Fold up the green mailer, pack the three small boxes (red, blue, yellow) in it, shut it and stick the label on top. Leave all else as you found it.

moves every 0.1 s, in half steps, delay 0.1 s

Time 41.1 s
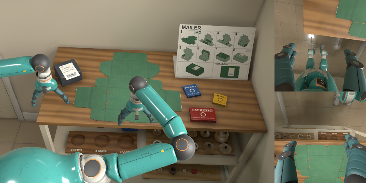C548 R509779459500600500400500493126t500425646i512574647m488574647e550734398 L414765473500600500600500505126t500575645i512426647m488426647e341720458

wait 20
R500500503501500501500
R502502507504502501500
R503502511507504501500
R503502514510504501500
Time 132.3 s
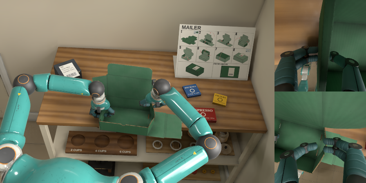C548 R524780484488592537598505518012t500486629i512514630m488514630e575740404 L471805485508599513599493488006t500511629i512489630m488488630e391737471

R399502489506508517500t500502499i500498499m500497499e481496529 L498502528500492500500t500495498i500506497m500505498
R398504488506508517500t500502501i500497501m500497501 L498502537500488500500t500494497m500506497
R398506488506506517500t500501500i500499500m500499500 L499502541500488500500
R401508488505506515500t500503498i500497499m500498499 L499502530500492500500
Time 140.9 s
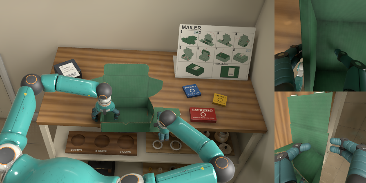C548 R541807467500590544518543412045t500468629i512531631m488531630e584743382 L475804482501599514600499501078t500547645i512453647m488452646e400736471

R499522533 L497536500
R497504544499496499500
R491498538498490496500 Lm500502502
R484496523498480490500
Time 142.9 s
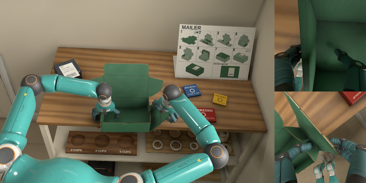C548 R544784474499596527582516445044t500469629i512530630m488531631e580739394 L475804482500599514600499501078t500548645i512453647m488453646e400737471

R490484502496464490500
R486488500494464489500
R482490502493462490500e489488517
R477490503494462492500e488490519 Le502510504
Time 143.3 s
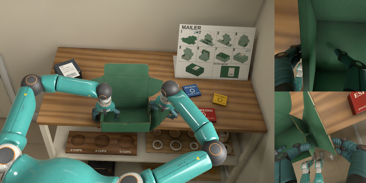C548 R541781473499597523595508470046t500468629i512530631m488532631e578737397 L475804482500599514600500501078t500548645i512453647m488453646e400737471

R476488505494464492500
R470488505493466493500 Lt500503501
R459486508493468493500m500498499
R444486513491476495500
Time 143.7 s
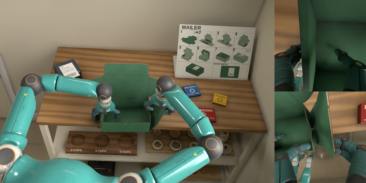C548 R534777474499598519600502495046t500468629i512531631m488532630e575736403 L475804482500599514600499501078t500548645i512453647m488453647e400736471

R431490517491488497500m500498500
R427498519493496499500
R427510519
R433528518
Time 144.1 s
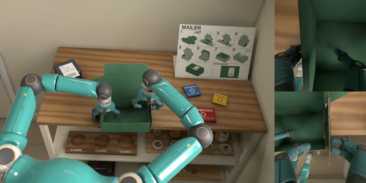C548 R519776477500599514600500501045t500468629i512531631m488531630e567736415 L475804482500599514600499501078t500548646i512453647m488453647e400736471

R440544517
R455556515m500497500
R471562513e489522517
R485550510e496514507
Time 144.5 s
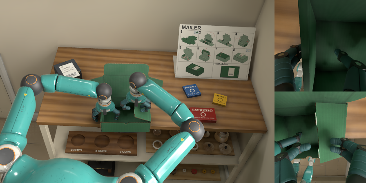C548 R508787479500599514600500501045t500468629i512531631m488531630e562740421 L475804482500599514600499501078t500548646i512453647m488453647e400736471

R496524507 Lt500503500
Lm500505502
hold
R513492504499500504500m500500501
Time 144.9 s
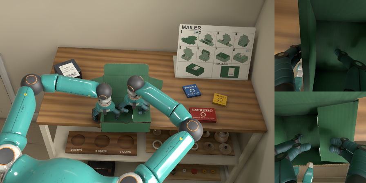C548 R508789480500599514600500501044t500468629i512531631m488529630e562741422 L475804482500599514600500501078t500548645i512453647m488453647e400736471

R528472505499500507500
R541460506500498508500m500501501
R544458506500498508500m500502501
R550454506499498510500
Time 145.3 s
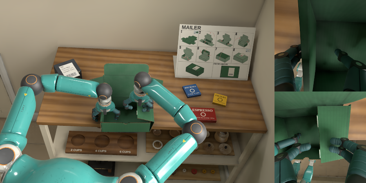C548 R515782480494599514600505502045t500468629i512531631m488529631e565739417 L475804482500599514600500501078t500548645i512453647m488453647e400736471

R558448506499498510500
R568446507500500508500m500501500
R579448507500500508500
R589462505499498510500
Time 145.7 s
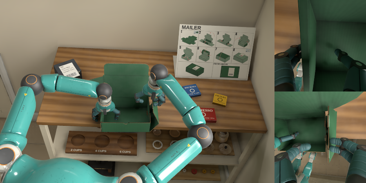C548 R529770481487598514599513502045t500468629i512531631m488531631e570736411 L475804482500599514600500501078t500548645i512453647m488453647e400736471

R595482505499498510500
R572496506500500506500
R536500506
R507502504500500500500
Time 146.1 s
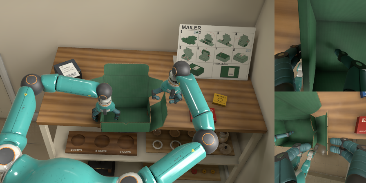C548 R543767481482597514598518503045t500468629i512531631m488531631e573736406 L475804482500599514600500501078t500548645i512453647m488453647e400736471

hold
Lt500502501
hold
R502504504
R502504507 Lm500504501
hold
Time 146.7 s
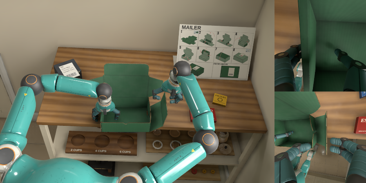C548 R543767481482597514598517503045t500468629i512531631m488531631e573736406 L475804482500599514600499501078t500548646i512453647m488453647e400736471

R503504506
hold
Lm500505502
R511506505
R548516507
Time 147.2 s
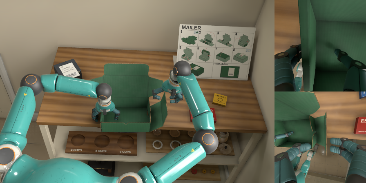C548 R543767481482597514598517503045t500468629i512531631m488531631e573737407 L475804482501599514600499501078t500548646i512453647m488453646e400736471

R588524509e511504483
R608530512e510504484
R601534513
R571554510
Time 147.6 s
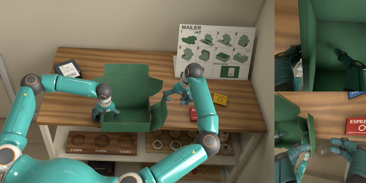C548 R561772482482597514598518503045t500468629i512531631m488531631e574738404 L475804482501599514600499501078t500548646i512453647m488453646e400736471

R538572506
R504570504
R475554503
R453526502499500504500
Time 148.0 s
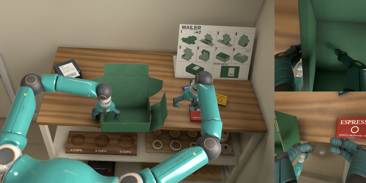C548 R567785483482597513598518503045t500468629i512531631m488531631e576743403 L475804482501599514600499501078t500548646i512453647m488453646e400736471

R443502501499498510500
R442490503500498514500
R442490503499498516500
R443492501500498514500
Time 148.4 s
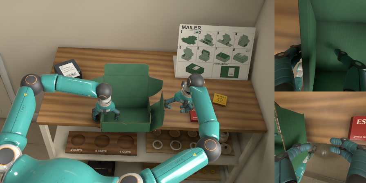C548 R555785483475596513597525504045t500468629i512531631m488531631e576744403 L475804482501599514600499501078t500548646i512453647m488453646e400736471

R441494501499498513500
R443498501499498510500 Lt500502500
R446504504499498510500
R453514502t500500501 Lm500506503
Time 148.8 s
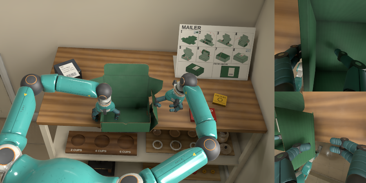C548 R542783483467593513594533506045t500469629i512531631m488531631e576745405 L475804482501599514600499501078t500548646i512453647m488453646e400736471

R459522502500500506500
R465526502500500506500e500504503
R465526502499500504500 Lt500502500
R466528504500500506500
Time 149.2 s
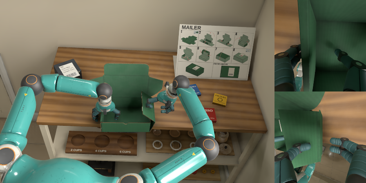C548 R533787482463592513593537506045t500469630i512531631m488531631e575746405 L475804482500599514600500501078t500548645i512453647m488453647e400736471

R468532502500498506500m500499500
R468532502499500499500 Lm500505502
R468530502498502490500t500501500 Lt500502501
R475528503500504477500t500504499i500497499m500497499 Lm500505501
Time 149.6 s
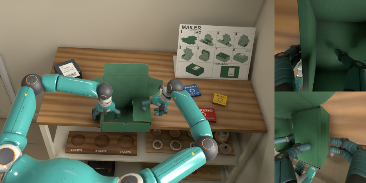C548 R525793482462592512593537506045t500469629i512531631m488530631e574748407 L475804482499599514600500501078t500549645i512453647m488453647e401736471

R487526505499504466500
R497524503499504463500t500504499i500497499
R502526504499504466500m500498499
R504536504501504476500 Lt500501501
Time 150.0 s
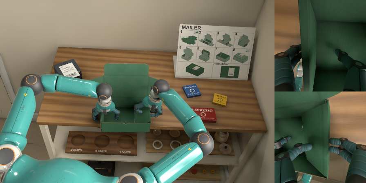C548 R523797483484598513599515503039t500473628i512528630m488528630e570746413 L475804482500599514600500501079t500549645i512453647m488453646e400736471

R507544504501502487500i500499500
R511542505t500501501m500498500
R514532505t500502501i500498500
R519516507
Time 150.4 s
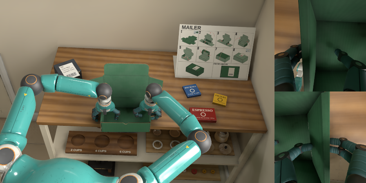C548 R524804483493599514600507502037t500473628i512527630m488527630e570749413 L475804482501599514600499501078t500548646i512453647m488453646e400736471

R520504508t500503500i500498500m500498500
R514500508t500504499i500498500m500498500
Ri500497500m500497500
Rt500506498 Lt500499500
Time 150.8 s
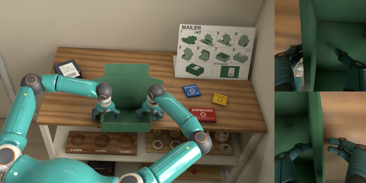C548 R527805483493599514600507502035t500473629i512525630m488525630e571749413 L475804482501599514600499501080t500550646i512453647m488453646e400736471

R502502504t500507497i500497499m500497499 L502502504
Rt500508497i500497499m500497499
R501502501t500507498i500496499m500496499 L503504503501500499500t500497500
Rt500505499m500496499 Lm500499500
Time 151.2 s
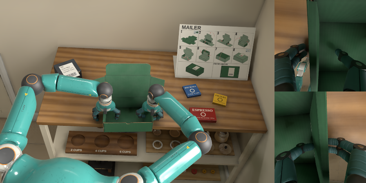C548 R527806484493599514600507502027t500478628i512522629m488522629e571749413 L475804482500599513600500501078t500549646i512453647m488456648e401736471

Rt500505499i500496499m500495499
R500500500t500506498i500495499m500494498 Lm500498499
Rt500506498i500494499m500493498 L497516497
R500498497500498500500t500507497i500494498m500492497 L494532497m500498499
R500494497t500508496i500493497 L494536497m500498500
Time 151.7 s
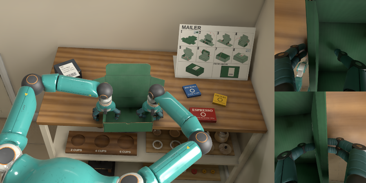C548 R527805484493599514600507502024t500480628i512521630m488521630e571749412 L475804482501599514600499501077t500548645i512453647m488455646e400736471

R500490500t500509496i500492497m500491497 Lm500497501
R500486503t500509496 Lm500497502
R499484504t500509495i500491496m500490496
Rt500510495i500490496m500489496 L494536497499498504500t500501501m500497503
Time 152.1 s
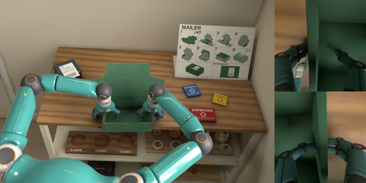C548 R527804483492599514600507503022t500481629i512520630m488521630e571748412 L475804482502599514600497501077t500547645i512453647m488454645e399736471

R500494503t500511494i500490495m500488495
Rt500512494i500489495
hold
Rt500513493i500488495m500487494 Lm500496502
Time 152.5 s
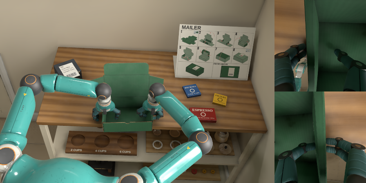C548 R527803483492599514600507503021t500482629i512520630m488520631e571748412 L475804482503599515600497501077t500547645i512453647m488454646e399736471

Lt500502502
Rt500514492i500487494m500486493
Ri500486493m500485493
Lt500503501m500496502
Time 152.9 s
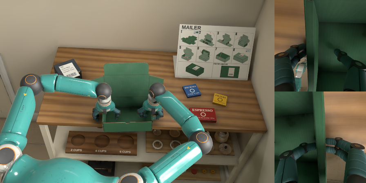C548 R528803483492599514600507503017t500484629i512518630m488519631e571748412 L476804482503599515600497501076t500547646i512453647m488454647e399736471

Rt500513492i500486492m500484492
Ri500485492 Lt500504501m500495501
Rt500512493m500484492 Lm500495501
Ri500485492
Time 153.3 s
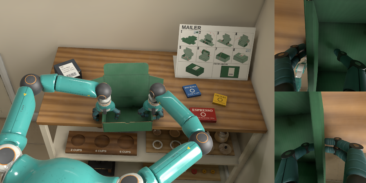C548 R528803483493599514600507503010t500489627i512516630m488516630e571748412 L476804482503599515600497501076t500547646i512453647m488454647e399736471

Rt500510494i500485492m500484491 L491540497t500505501
R490496502t500508495i500485492m500484491 Lm500495501
Lt500506500
hold
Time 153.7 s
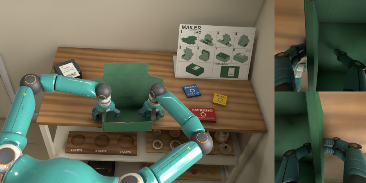C548 R529803483493599514600507503005t500492627i512514630m488514630e571748412 L475804482503599515600497501076t500547646i512453647m488454647e399736471

R492496503 Lt500506500m500494501
R497496503
R502494504 Lm500493500
R506494503 Lm500492500
R507494504
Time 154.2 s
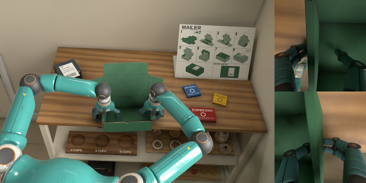C548 R529802483493599514600507503005t500490628i512512630m488513630e571748412 L475804482503599515600497501077t500548645i512453647m488455646e399736471

R506496503t500512493i500486491m500485490 Lt500505501m500491501
Lm500491501
hold
Lm500490501
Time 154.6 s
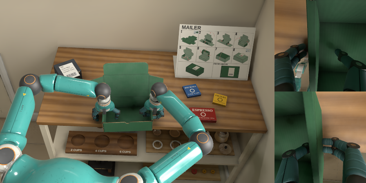C548 R530802483493599514600507503005t500489629i512511630m488512630e571748412 L475804482503599515600496501078t500549646i512453647m488454646e399736471

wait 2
Lt500504501m500489501
hold
Lt500503501
Lt500503500m500489501
R500500503t500511493i500489493m500488493 L494518497
R500504503t500510495i500490494m500489494 L494474497m500488501
R501508501t500508496i500491495m500490495 L497426497
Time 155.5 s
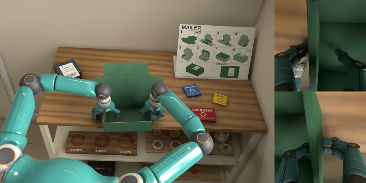C548 R530802484493599514600507503005t500489629i512511630m488512630e571748411 L475804482502599514600498502083t500551646i512453647m488448647e399735471

R500510497t500507497i500492496m500492496 L500388500t500498500m500503499
R500512497t500504499i500495497m500494497 L504398498503500500500t500494500i500502500
R500514500 L514430503504502498500m500509499
R500512508m500495497 L523462505506502497500i500505497m500511497
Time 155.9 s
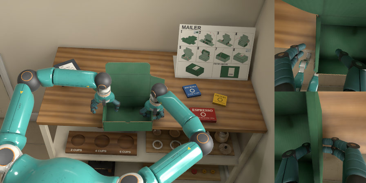C548 R530804484493599514600507503005t500489629i512511630m488511630e572749411 L475784482501599515600499501081t500548646i512454647m488448647e400726468

R500506520t500504498 L527480504507502496500t500499500m500510497
R501504531500502500500t500505498m500494497 L526494502507502493500t500494494i500506493m500506498e513490495
R499504535t500506497i500494497m500493496 L524500504507502493500t500498497i500501500m500502500
R499502535500504500500 L527502504507504496500t500498500i500503499m500504498
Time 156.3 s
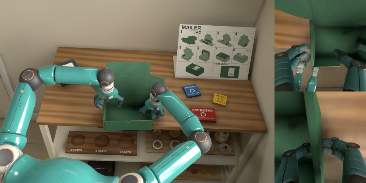C548 R530805488492599514600507502005t500489629i512511629m488511630e569750415 L481780483505598520600495500067t500543643i512461642m488458644e402724467

R502502535 L527502504507504496500t500498497i500504494m500505493
R502502535500504500500 L527502504507502496500t500494493i500504493
R501502537 L526502505507502496500t500496493i500503493m500503493
R499502530500502500500 L526504505507502493500t500493491i500503493m500503493
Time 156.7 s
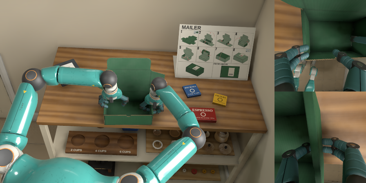C548 R530805496493599514600507500005t500489629i512511629m488511630e564751421 L487780483509597524600492497058t500539639i512465637m488464638e406724466

L524504504507502493500t500493492i500504494m500504493
L526502502507502496500t500492493i500504496m500504495
R501502501 L527502504507502496500t500494497i500504499m500505498
R501502501500502500500 L526502505507502496500t500495499i500505499m500505499
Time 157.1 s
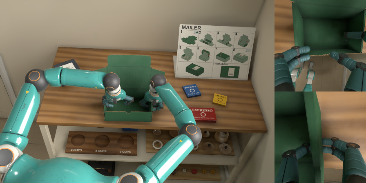C548 R530805499493599514600507499005t500489629i512511629m488511630e562751422 L492781484513595529599488495045t500531630i512469631m488468631e409725466

L524502504506504494500t500495500i500505500m500505500
L527502504507504493500t500495500i500505500m500505500
L527502504508502494500t500495500i500505500m500505500
L524502504507502496500t500497500i500505500m500505500
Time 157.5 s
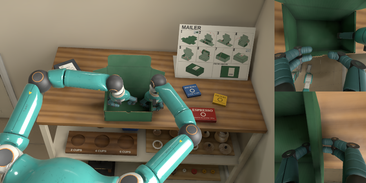C548 R530805499493599514600507499005t500489629i512511629m488511630e562751422 L498781485518592533598484492034t500525629i512474631m488474631e412725465

L526502502507502496500i500505500m500505500
L526502505508502494500t500493500i500505500m500505500
L526502505508502494500t500498500i500505500m500505500
L527502504506502494500t500492500i500505500m500505500
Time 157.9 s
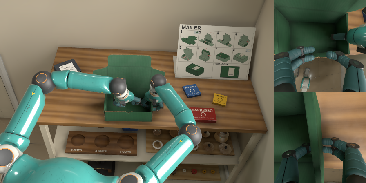C548 R530805499493599514600507499005t500489629i512511629m488511630e562751422 L504781486522590538598481490024t500520629i512480631m488479631e416726465

L527502504506502494500t500499500i500505500m500505500
L527504504507504496500t500498500i500505500m500505500
L530504504507504496500t500498500i500505500m500505500
L537506505507502496500t500497500i500505500m500505500
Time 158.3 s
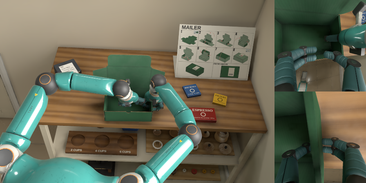C548 R530805499493599514600507499005t500489629i512511629m488511630e562751422 L510782486526587542597478487015t500517629i512485631m488485631e420727464

L548514502506502494500t500496500i500505500m500505500
L559520502t500496500i500505500m500505500
L562522501501500499500t500496500i500505500m500505500
L552518500t500496500i500505500m500505500
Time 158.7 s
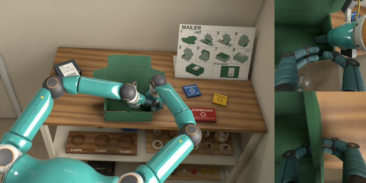C548 R530805499493599514600507499005t500489629i512511629m488511630e562751422 L521785487529585544596475485006t500513630i512491631m488490631e430731460

L525512499t500496500i500504500m500505500
L506504500t500496500i500503500
Lt500495500
Lt500499499i500501499m500501499
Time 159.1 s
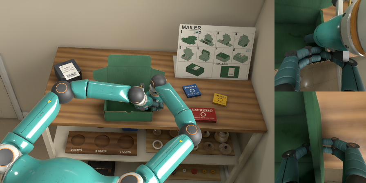C548 R530805499493599514600507499005t500489629i512511629m488511630e562751422 L526787487529585544596475485000t500509630i512495631m488495631e434733459

L501504501t500495496i500505497m500505497
L504516504500496500500t500490492i500509494m500509494
L504526504500494500500t500485489i500513492m500513492
L503526503t500489493i500509495m500509495
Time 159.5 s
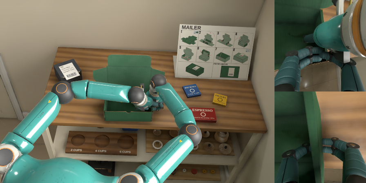C548 R530805499493599514600507499005t500489629i512511629m488511630e562751422 L526789487528585545596475487000t500505627i512498629m488498629e435735458

L500522500t500495497i500504498m500504498
L500524500t500501501i500499501m500499501
L500530500t500498499i500501499m500501499
Lt500491493i500508494m500508494
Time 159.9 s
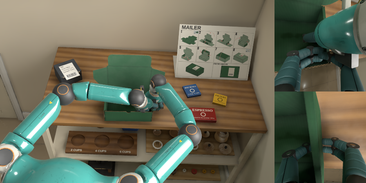C548 R530805499493599514600507499005t500489629i512511630m488511630e562751422 L527791487529584546596474488000t500504626i512498629m488498629e435736459

Lt500488492i500510493m500510493
hold
R500502500 Li500508495m500508495
Rt500507496i500496498m500494497 Lt500490495i500509495m500509495
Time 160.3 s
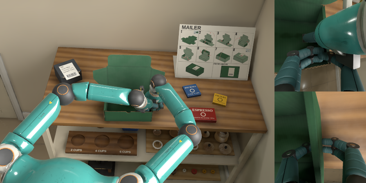C548 R530805499493599514600507499005t500489630i512510629m488511630e562751422 L527792487529584546596473488000t500503624i512500627m488500627e434736459

hold
L499526499
L499530499i500508496m500508496
L499534499t500491496i500507496m500507496
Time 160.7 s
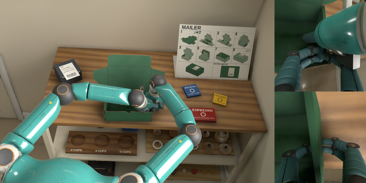C548 R530805499493599514600507499005t500489630i512511629m488511630e562751422 L527792487530584546596473488000t500503625i512500627m488500627e434736459

hold
Lt500492496i500506496m500506496
hold
hold
Rt500509494i500494497m500493496 L499512499t500491496i500507496m500507496
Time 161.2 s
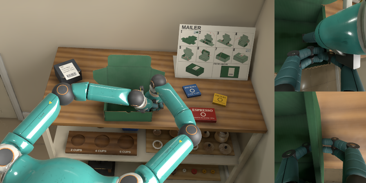C548 R530805499493599514600507499005t500489630i512511629m488511630e562751422 L527792487530584546595473488000t500503624i512500628m488500628e434736459

Rt500514490i500490495m500489494 L496490499
Rt500515488i500489494m500487493 L480470500e486468500
Rt500516488i500488494 L458456501t500495498i500504498m500504498e461462512
Rm500487493 L434460500t500496498i500503498m500503498e434464523
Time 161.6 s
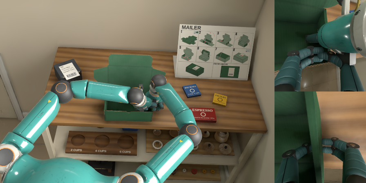C548 R530805499493599514600507499004t500489629i512510629m488511630e563751422 L522786487528585545596475488000t500503626i512500629m488500629e430731460

Rt500512492i500491496m500490495 L425472500t500497498i500502498m500502498
Rt500504498i500497499m500496499 L449482501t500497498i500503498m500503498
Rt500499500i500501500m500501500 Lt500495497i500504497m500504497
Rt500498500i500502500m500502500 Lt500494496i500506496m500506496
